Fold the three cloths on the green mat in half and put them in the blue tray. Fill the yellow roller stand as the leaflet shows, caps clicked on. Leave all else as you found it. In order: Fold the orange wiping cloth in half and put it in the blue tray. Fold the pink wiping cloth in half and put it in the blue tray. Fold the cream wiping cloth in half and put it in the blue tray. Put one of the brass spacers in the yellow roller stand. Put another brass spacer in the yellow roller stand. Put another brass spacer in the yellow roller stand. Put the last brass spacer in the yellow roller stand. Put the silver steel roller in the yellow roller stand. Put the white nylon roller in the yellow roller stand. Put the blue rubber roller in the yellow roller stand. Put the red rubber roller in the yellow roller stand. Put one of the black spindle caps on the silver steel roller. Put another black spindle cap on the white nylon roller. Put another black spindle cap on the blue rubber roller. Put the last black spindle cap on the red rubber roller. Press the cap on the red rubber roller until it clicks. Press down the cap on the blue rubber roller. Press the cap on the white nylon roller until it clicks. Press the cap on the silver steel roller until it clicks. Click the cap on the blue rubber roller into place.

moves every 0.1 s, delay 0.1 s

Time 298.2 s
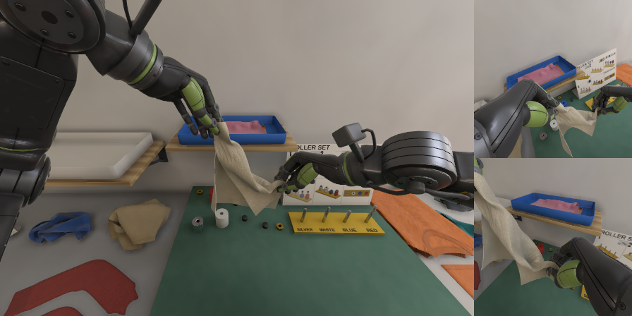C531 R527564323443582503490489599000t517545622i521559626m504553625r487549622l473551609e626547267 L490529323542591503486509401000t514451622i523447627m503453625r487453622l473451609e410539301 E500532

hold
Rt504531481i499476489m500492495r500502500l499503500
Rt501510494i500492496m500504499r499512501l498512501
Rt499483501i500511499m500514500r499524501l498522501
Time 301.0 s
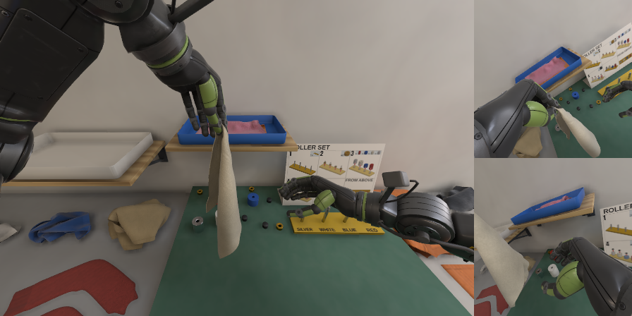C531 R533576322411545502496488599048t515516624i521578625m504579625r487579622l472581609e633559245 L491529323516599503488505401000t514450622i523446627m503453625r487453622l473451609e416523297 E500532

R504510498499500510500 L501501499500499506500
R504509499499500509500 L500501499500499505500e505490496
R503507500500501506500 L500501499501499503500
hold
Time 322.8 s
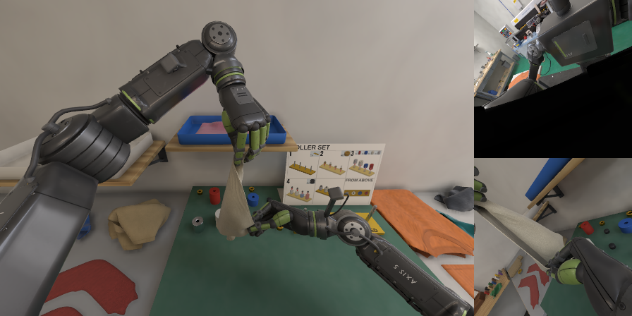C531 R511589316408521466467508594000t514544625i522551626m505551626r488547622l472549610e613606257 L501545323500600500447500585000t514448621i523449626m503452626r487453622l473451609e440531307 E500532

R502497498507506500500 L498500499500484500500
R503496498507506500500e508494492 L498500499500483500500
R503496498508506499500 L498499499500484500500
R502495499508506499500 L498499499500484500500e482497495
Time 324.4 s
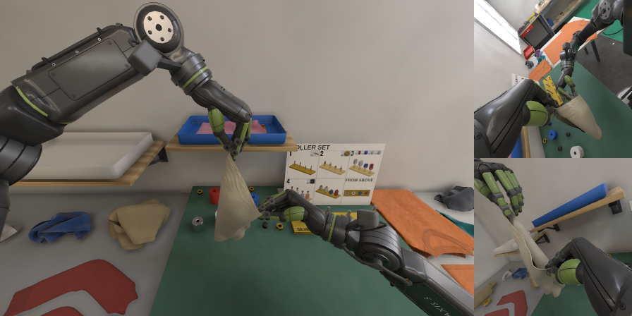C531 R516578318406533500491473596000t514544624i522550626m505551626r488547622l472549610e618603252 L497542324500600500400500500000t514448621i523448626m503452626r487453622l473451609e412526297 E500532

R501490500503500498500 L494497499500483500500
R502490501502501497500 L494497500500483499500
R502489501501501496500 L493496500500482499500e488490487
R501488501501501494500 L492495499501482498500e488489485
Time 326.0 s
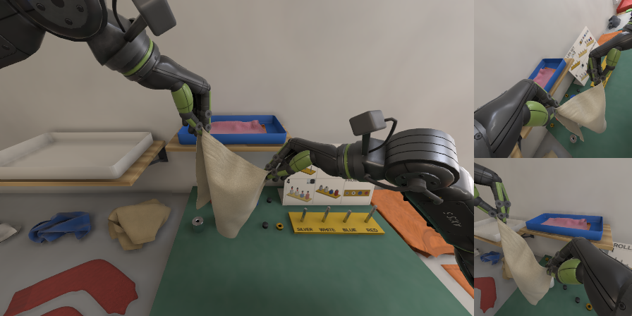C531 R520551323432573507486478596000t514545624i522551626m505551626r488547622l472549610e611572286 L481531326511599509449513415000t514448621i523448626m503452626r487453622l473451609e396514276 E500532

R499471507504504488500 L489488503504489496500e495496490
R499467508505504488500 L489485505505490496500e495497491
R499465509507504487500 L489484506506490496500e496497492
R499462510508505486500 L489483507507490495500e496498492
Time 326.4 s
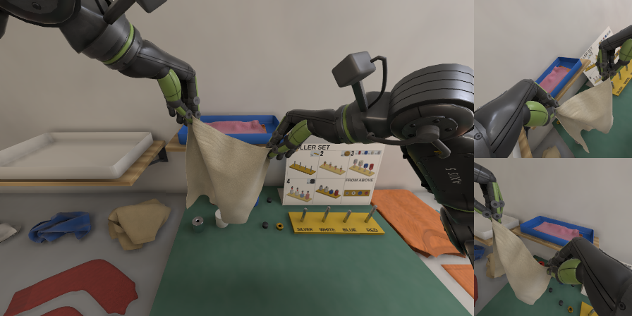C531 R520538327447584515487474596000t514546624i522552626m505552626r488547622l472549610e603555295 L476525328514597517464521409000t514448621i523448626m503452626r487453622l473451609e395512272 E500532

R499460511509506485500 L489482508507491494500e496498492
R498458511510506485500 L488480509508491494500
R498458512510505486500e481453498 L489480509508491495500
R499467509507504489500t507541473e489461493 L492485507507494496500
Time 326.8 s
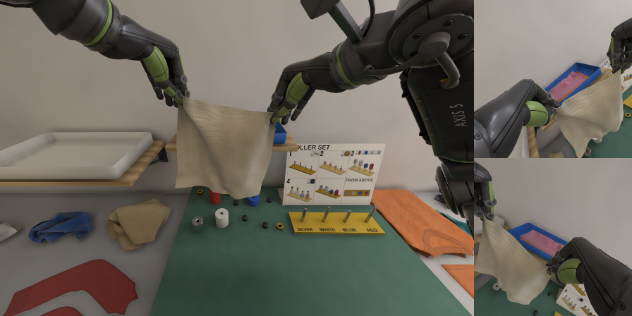C531 R520520333469590530488465593000t514546624i522552626m505552626r488547622l472549610e594535297 L472516333519593530479534408000t514448621i523448626m503452626r487453622l472451609e393511269 E500532

R500477505505503492500e492473494 L495490504505496497500
R501489503503502496500 L498495502
R501498501502501499500
R501501499
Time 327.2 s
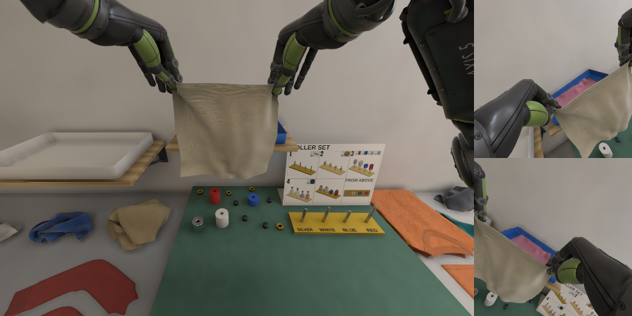C531 R520512336479591537487461591000t514547624i522553626m505552626r488547622l472549610e592528295 L470512336521591536485540409000t514448621i523448626m503452626r487453622l473451609e393511268 E500532

L500500498
R500500498
hold
hold
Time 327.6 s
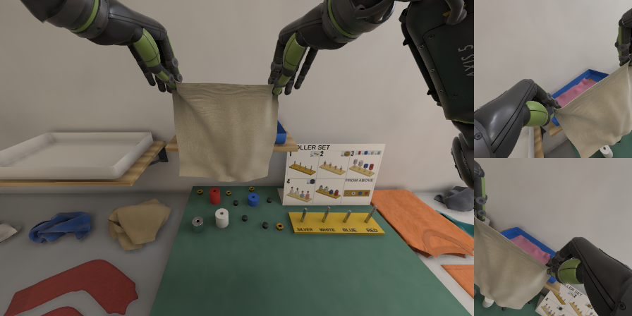C531 R520512336479590537488460591000t514547624i522553626m505552626r488547622l472549610e592528295 L470512336521591536485540409000t514448621i523448626m503452626r487453622l473451609e393511268 E500532

R501500498
hold
hold
hold
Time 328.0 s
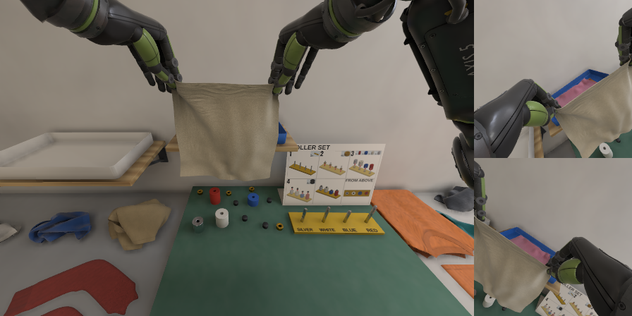C531 R520512336479590537488460591000t514547624i522553626m505552626r488547622l472549610e592528295 L470512336521591536485540409000t514448621i523448626m503452626r487453622l473451609e392511268 E500532

hold
hold
hold
hold
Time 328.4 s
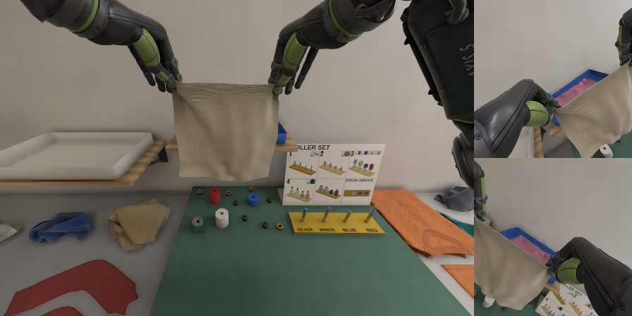C531 R520512336479590537488460591000t514547624i522553626m505552626r488547622l472549610e592528295 L470512336521591536485540409000t514448621i523448626m503452626r487453622l473451609e393511268 E500532

hold
hold
hold
hold
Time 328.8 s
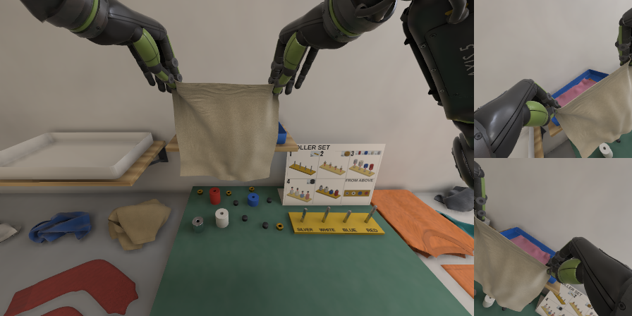C531 R520512336479590537488460591000t514547624i522553626m505552626r488547622l472549610e592528295 L470512336521591536485540409000t514448621i523448626m503452626r487453622l473451609e393511268 E500532

hold
hold
hold
hold
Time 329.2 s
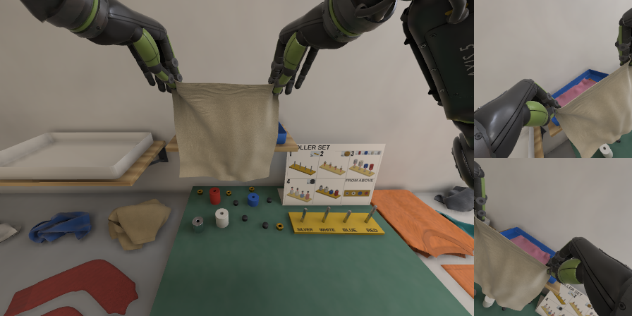C531 R520512336479590537488460591000t514547624i522553626m505552626r488547622l472549610e592528295 L470512336521591536485540409000t514448621i523448626m503452626r487453622l473451609e393511268 E500532

hold
hold
hold
hold
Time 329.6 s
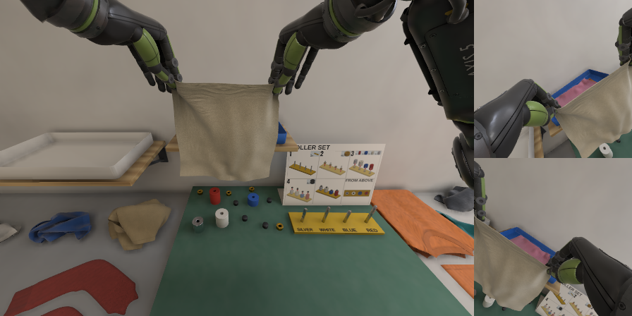C531 R520512336479590537488460591000t514547624i522553626m505552626r488547622l472549610e592528295 L470512336521591536485540409000t514448621i523448626m503452626r487453622l473451609e393511268 E500532

hold
hold
hold
R501493503502500500500 L500494503502500499500
R501485508504500500500 L500486508504500499500
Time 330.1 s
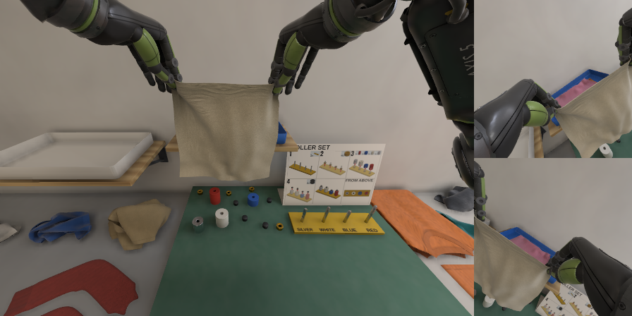C531 R520511336479590538488459591000t514547624i522553626m505552626r488547622l472549610e592528295 L470512336521591537485540410000t514448621i523448626m503452626r487453622l473451609e393511268 E500532

R501480512505500500500 L500481512506499500500
R502477515506500500500 L501478515507499500500
R502477516507500500500 L501478516507500500500
R502479516507500500500 L500480516506500500500
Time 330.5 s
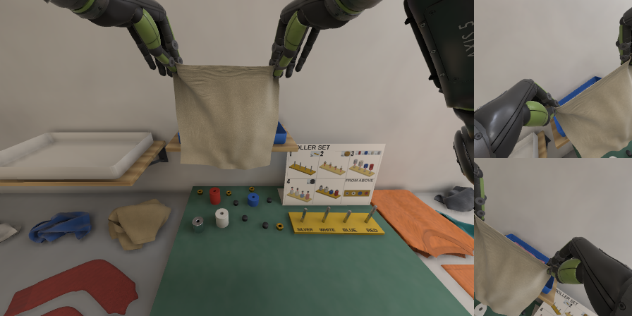C531 R521502342479587545487452587000t514546624i522552626m505551626r488547622l472549610e589524295 L470503343521587545486548413000t514448621i523448626m503452626r487453622l473451609e396509270 E500532

R501482517507500500500 L499483517506500500500
R501484517506500500500 L500486517506500500500
R501488518506500500500 L500489517506499500500e507497504
R502492518506500500500 L500492518505499500500e506498504
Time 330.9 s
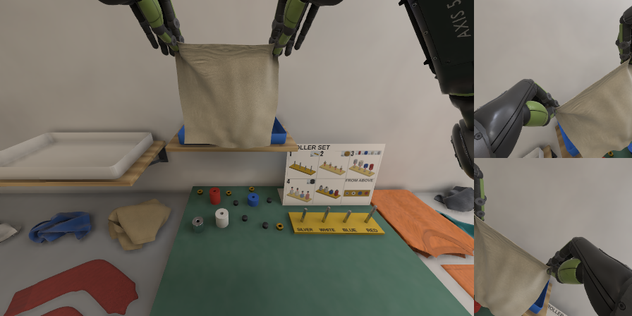C531 R521493351479583552487445582000t514546624i522552626m505551626r488547622l472549610e587523295 L470495351521583552485555418000t514448621i523448626m503452626r487453622l473451609e400508273 E500532

R502496519505500500500 L500495519505500500500e505501506
R501497520505500500500 L500497520505500500500
R500498521505500500500 L500498521505500500500
R501498521505500500500 L499498521505500500500
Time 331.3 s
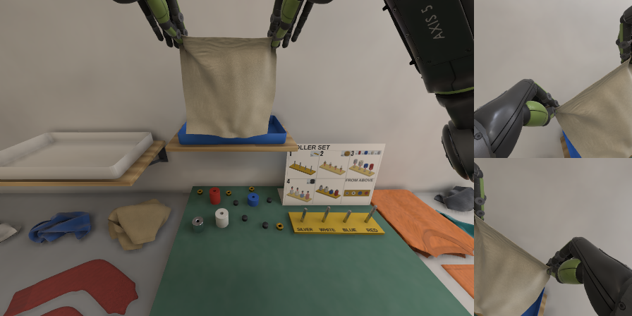C531 R522491360480579558487439578000t514546624i522552626m505551626r488547622l472549610e585524296 L470493360521579558485561422000t514448621i523448626m503452626r487453622l473451609e403509277 E500532

R501499520505501501500 L499499520505500499500
R501499520504500501500 L500499519504500499500
R501499518 L500499518
R501500516501500500500 L500500517502499500500
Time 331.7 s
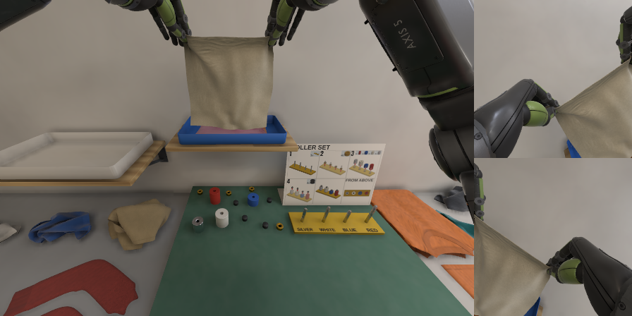C531 R522490370480575562487435575000t514546624i522552626m505551626r488547622l472549610e583525298 L470492370522576562486565426000t514448621i523448626m503452626r487453622l473451609e406510281 E500532

R501501515 L500501515
R501502514 L499501514e507500505
R500503513 L499502513500500500500
R501504512 L500503511
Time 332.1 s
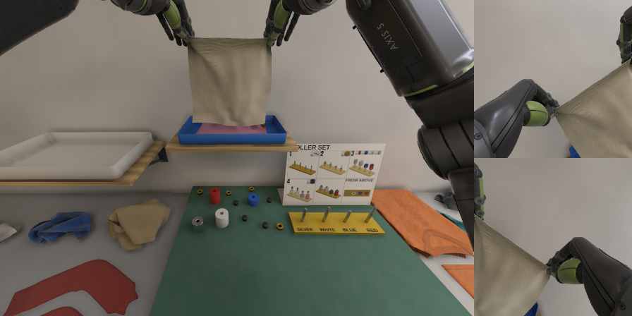C531 R522490377480575563487434574000t514546624i522552626m505551626r488547622l472549610e580525299 L470492378521575563486566426000t514448621i523448626m503452626r487453622l473451609e409510284 E500532

R501504510 L500505510
R501505509 L500504509
R501504506 L500503506
R501503503 L500503503
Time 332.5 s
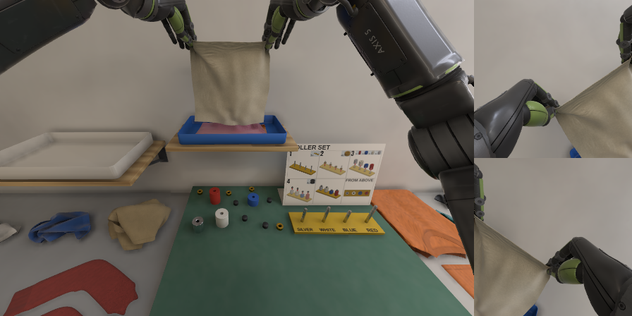C531 R522492382480575563487434574000t514546624i522552626m505551626r488547622l472549610e578526300 L470494382521575563486566426000t514448621i523448626m503452626r487453622l473451609e411512286 E500532

R501502501
L500500499
hold
hold
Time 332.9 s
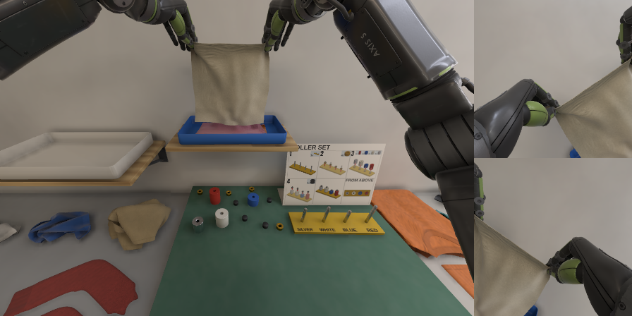C531 R522493383480575563487434574000t514546624i522552626m505551626r488547622l472549610e578526300 L470494383521575563486566426000t514448621i523448626m503452626r487453622l473451609e411512286 E500532

hold
R500500498
hold
hold
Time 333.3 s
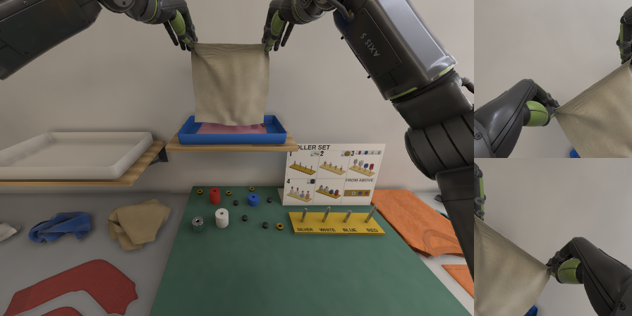C531 R522493383480575563487434574000t514546624i522552626m505551626r488547622l472549610e578526300 L470494383521575563486566426000t514448621i523448626m503452626r487453622l473451609e411512286 E500532

hold
hold
hold
hold
hold
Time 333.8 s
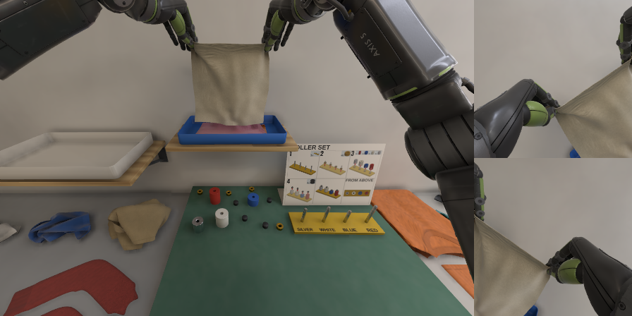C531 R522493383480575563487434574000t514546624i522552626m505551626r488547622l472549610e578526300 L470494383521575563486566426000t514448621i523448626m503452626r487453622l473451609e411512286 E500532

hold
hold
R501501495 L499502495
R501503492 L499504492
R501505490 L500506490
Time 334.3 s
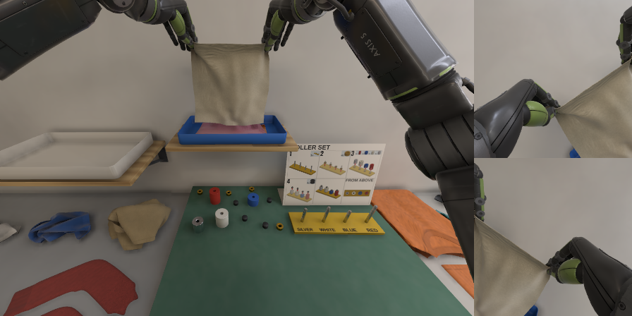C531 R522493382480575563487434574000t514546624i522552626m505551626r488547622l472549610e579526300 L470495382521575563486566426000t514448621i523448626m503452626r487453622l473451609e410512286 E500532

R501506490 L500508490
R501506492 L500508492
R500507494 L500509495
R500509497 L499510497
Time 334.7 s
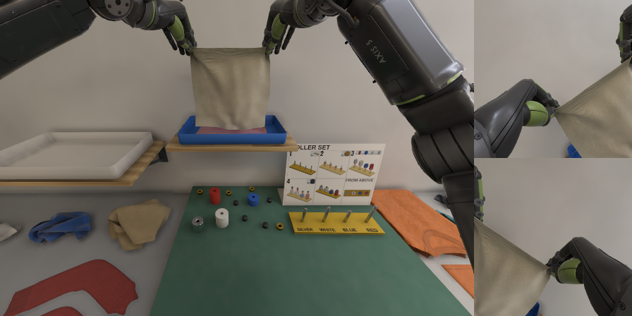C531 R522495379480575563487434574000t514546624i522552626m505551626r488547622l472549610e582528300 L470498379521575563486566426000t514448621i523448626m503452626r487453622l473451609e407513284 E500532

R501510499 L500510499
R501510500 L500510500e497501499
R501510500 L500510501
R500509502e501509503 L500508502
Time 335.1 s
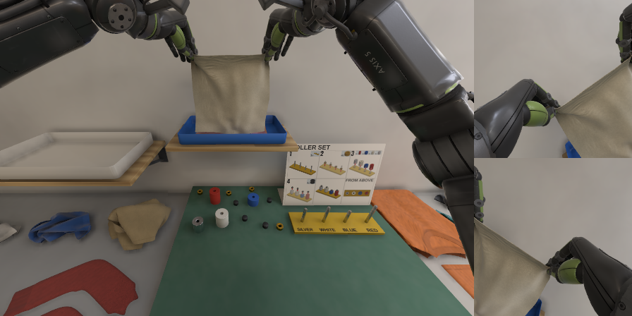C531 R522499379480575563487434574000t514546624i522552626m505551626r488547622l472549610e584531300 L470502379521575563486566426000t514448621i523448626m503452626r487453622l473451609e405514284 E500532

R500508504 L500509504
R500508508499500500500 L500509508499500500500
R501508511 L500508511498500500500
R501508512499500500500 L500507512
